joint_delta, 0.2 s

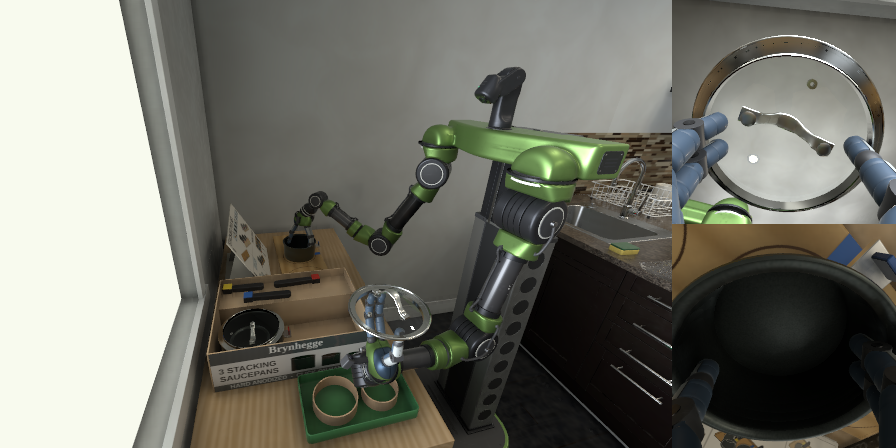R joints 39 21 99 8 -79 -170, 548 -532 85, 16 17 -97, -74 68 0, 106, tips 0 -63 151, 12 60 151, -12 60 150. L joints 8 7 92 -139 -79 90, 502 348 366, 0 0 100, 0 100 0, 92, tips 0 57 148, 12 -52 147, -12 -52 147. Torso joints 557. Base. Camera 730 784 768, -24 -88 -40, -97 25 3

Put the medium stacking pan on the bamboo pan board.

R501500504502499500520t500479491i500522492m500517495 L500501501500501499534t500528490i500477495m500477495 B500500500
